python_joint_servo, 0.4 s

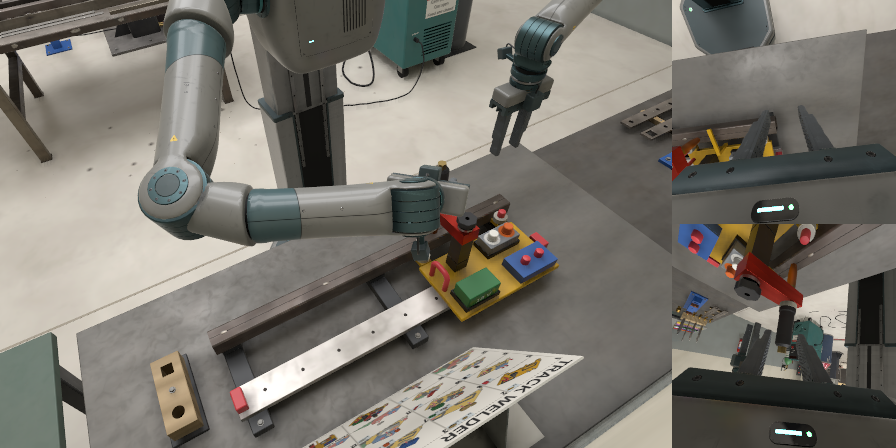R joints 66 33 -75 94 -56 74 101, 499 1 262, -49 67 -56, -78 -63 -6, 45. L joints 90 59 -111 134 74 -75 75, 424 283 177, 0 0 -100, 4 100 0, 50. Torso joints 831. Base. Camera 926 -448 835, -58 30 -76, 51 86 -5
right.servo_j([1.157, 0.568, -1.307, 1.645, -0.986, 1.283, 1.760])
right.gripper.move(0.045)
left.servo_j([1.565, 1.028, -1.936, 2.342, 1.298, -1.311, 1.312])
left.gripper.move(0.050)
torso.move(0.831)
base.move(0.000, 0.000, 0.000)

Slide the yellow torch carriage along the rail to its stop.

right.servo_j([1.301, 0.500, -1.361, 1.591, -1.099, 1.442, 1.680])
right.gripper.move(0.034)
